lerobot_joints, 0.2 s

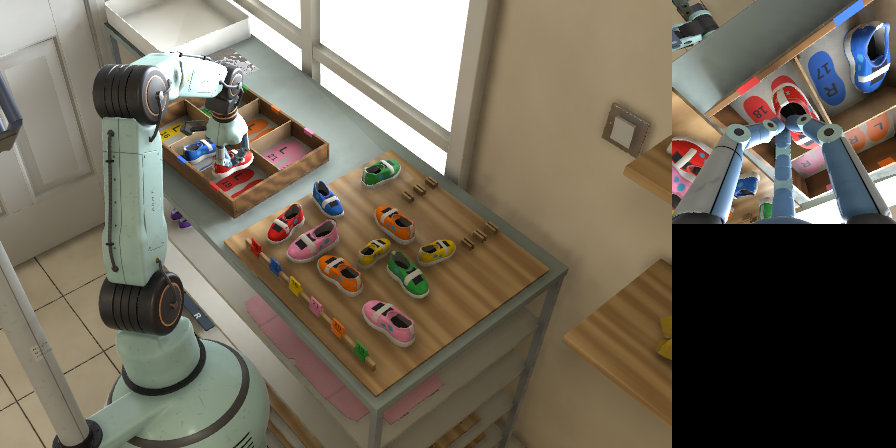R joints 56 18 101 15 50 -6, 282 -403 915, 9 -5 -99, 51 -86 9, 1, tips 0 -8 146, 10 5 148, -7 2 147. Torso joints 165. Base. Camera -960 319 2144, 53 -45 -71, -64 -77 1
{"j1.pos": 56.2, "j2.pos": 17.9, "j3.pos": 101.3, "j4.pos": 15.5, "j5.pos": 50.4, "j6.pos": -5.6, "grip.pos": 1, "thumb_x.pos": 0.0, "thumb_y.pos": -7.7, "thumb_z.pos": 146.2, "index_x.pos": 9.6, "index_y.pos": 5.4, "index_z.pos": 147.6, "middle_x.pos": -6.8, "middle_y.pos": 2.5, "middle_z.pos": 146.5, "t1.pos": 164.8, "forward.pos": 0.0, "left.pos": 0.0, "turn_left.pos": 0.0}

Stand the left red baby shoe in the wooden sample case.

{"j1.pos": 55.7, "j2.pos": 19.7, "j3.pos": 103.2, "j4.pos": 16.3, "j5.pos": 46.6, "j6.pos": -6.3, "grip.pos": 0, "thumb_x.pos": 0.0, "thumb_y.pos": -1.3, "thumb_z.pos": 143.0, "index_x.pos": -1.3, "index_y.pos": 0.2, "index_z.pos": 142.1, "middle_x.pos": 2.4, "middle_y.pos": -1.5, "middle_z.pos": 141.3, "t1.pos": 164.8, "forward.pos": 0.0, "left.pos": 0.0, "turn_left.pos": 0.0}
